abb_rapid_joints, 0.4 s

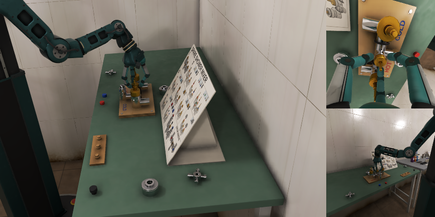R joints -80 24 76 -30 -78 -125, 209 453 940, -5 -3 -100, -90 -43 5, 38, tips 0 -28 152, 24 14 152, -23 14 152. Torso joints 827. Base. Camera 1145 -423 1544, -58 65 -50, 76 64 -5
MoveAbsJ [-79.9,24.2,75.7,-30.0,-78.1,-125.3], vmax, fine, tool0;
g_MoveTo 38.2;
Set_thumb [0.0,-27.7,152.4];
Set_index [23.7,13.7,152.5];
Set_middle [-23.5,13.5,152.2];
Set_torso [827.2];
Set_base [0.0,0.0,0.0];

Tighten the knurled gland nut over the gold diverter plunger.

MoveAbsJ [-75.9,20.0,82.2,-9.5,-65.9,-164.7], vmax, fine, tool0;
g_MoveTo 38.0;
Set_thumb [0.0,-27.9,152.2];
Set_index [23.7,13.5,152.4];
Set_middle [-23.4,13.9,152.2];
Set_base [-0.3,0.0,0.0];
